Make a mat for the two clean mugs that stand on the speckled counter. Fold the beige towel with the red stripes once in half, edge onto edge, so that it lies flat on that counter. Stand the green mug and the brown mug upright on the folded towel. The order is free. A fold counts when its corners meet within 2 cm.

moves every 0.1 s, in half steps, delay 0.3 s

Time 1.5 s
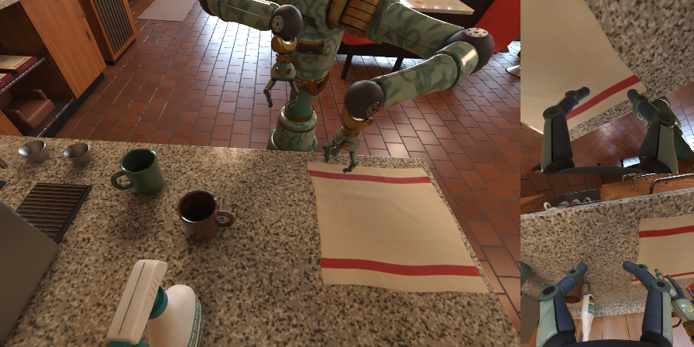C550 R520593381503595470600495496039t500474596i500523597e476553441 L549607348500600500426500568039t500526597i500476597e605553377

R527528483488472504500
R519526488491480502500
R515520494496490501500
R509512498498496501500
R503504500
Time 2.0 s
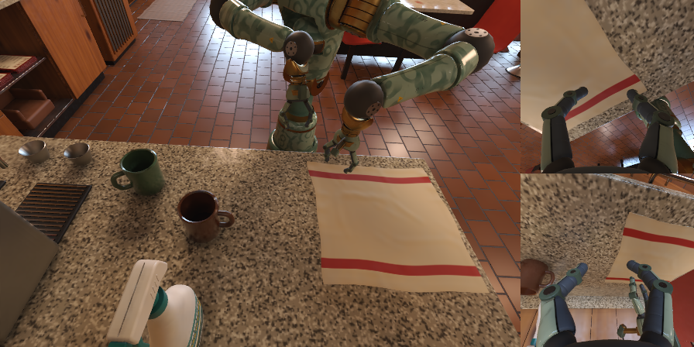C550 R529602374510592461597500523041t500474596i500525597e482559438 L549607348500600500426500568040t500526597i500475597e605553377

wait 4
R501498504
R500496507 L501496504
L502496506
hold
hold
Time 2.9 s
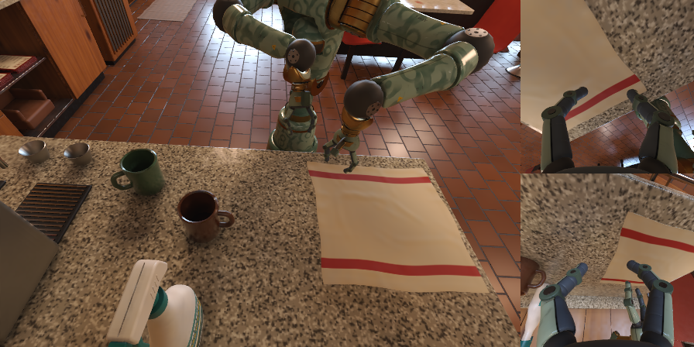C550 R530604373510591461597500525041t500474596i500525597e483560437 L549607348500600500426500568040t500526597i500475597e605553377

L500498503
R500504503e503502500 L500504503e496510498
R501520504e501546502 L500518503e498534497
R501536504e501582502 L500534503e499554498
R500542503e503588500 L500542503e499564498
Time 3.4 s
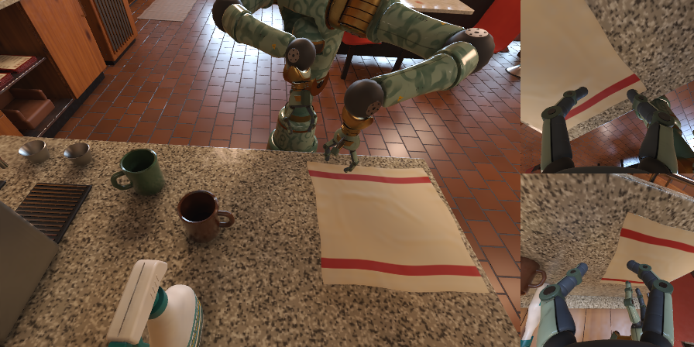C550 R530604373510591461597500525041t500474596i500525597e483560437 L549608348500600500426500568040t500526597i500475597e605554377

R500542503500500500500e504578499 L501542504e499560498
R501536504e504566499 L501534504e499552498
R500520503e506548501 L500520503e499538498
R500504503e507526500 L500504503e497518502
hold
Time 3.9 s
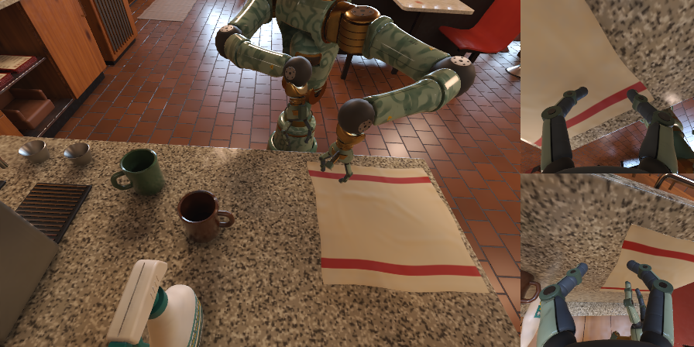C550 R530615374510591461597500525041t500474596i500525597e483581437 L549619349500600500426500568040t500526597i500475597e606569377

hold
hold
L500514503
L501528502
L500534500
